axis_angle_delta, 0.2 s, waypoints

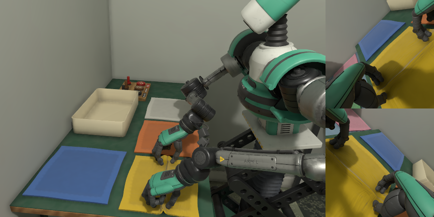R 387 126 16, 2 -1 -100, 99 11 2, 23, tips 15 30 123, 23 68 125, 6 69 125, -10 40 64, -21 39 57. L 401 319 16, 1 0 -100, -97 23 -1, 25, tips 15 -29 123, 23 -70 125, 6 -68 124, -10 -40 64, -21 -40 57. Base. Camera 410 823 557, 0 -90 -44, -100 -3 4

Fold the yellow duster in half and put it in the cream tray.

right position: 0.2 0.0 -0.4; rotation: 0.48 0.20 -0.85 0.4; gripper: 0.0; thumb: 0.2 2.0 -0.7; index: -0.1 -1.1 -0.3; middle: 0.0 -1.0 -0.4; ring: 0.0 0.0 -0.3; little: 0.0 0.0 -0.2
left position: 0.0 0.0 -0.5; rotation: 0.27 0.10 -0.96 0.9; gripper: 0.0; thumb: 0.3 -2.3 -0.8; index: -0.1 1.3 -0.3; middle: -0.1 1.1 -0.4; ring: 0.0 0.0 -0.3; little: 0.1 0.0 -0.2
base: 0.0 0.0 0.0
